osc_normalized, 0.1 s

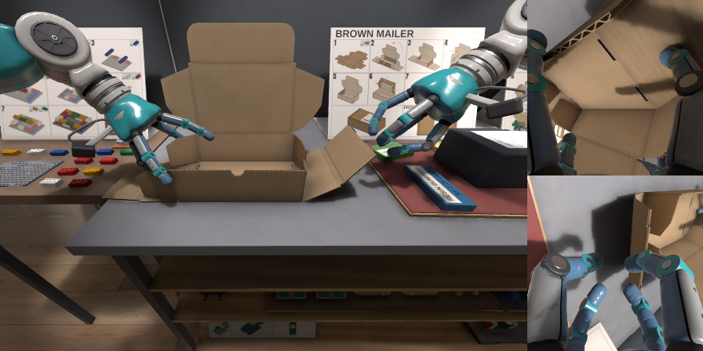R 480 -214 94, 1 66 -75, 71 53 47, 32, tips 0 -24 123, 21 0 122, 0 21 122, -22 0 122. L 485 162 51, 1 -58 -81, -13 81 -58, 121, tips 0 60 125, 79 0 120, 0 -74 123, -76 0 122. Base. Head 0 36. Camera 163 0 240, 81 0 -58, 0 -100 0

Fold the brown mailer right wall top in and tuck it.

[-0.003, 0.013, -0.075, 0.000, 0.000, 0.000, 0.36, 0.000, 0.000, 0.000, 0.000, 0.000, 0.000, 0.000, 0.000, 0.000, 0.000, 0.000, 0.000, 0.000, 0.000, 0.000, 0.000, 0.000, 0.000, -1.00, 0.000, 0.000, 0.000, 0.000, 0.000, 0.000, 0.000, 0.000, 0.000, 0.000, 0.000, 0.000, 0.000, 0.000, 0.000, 0.000, 0.000]
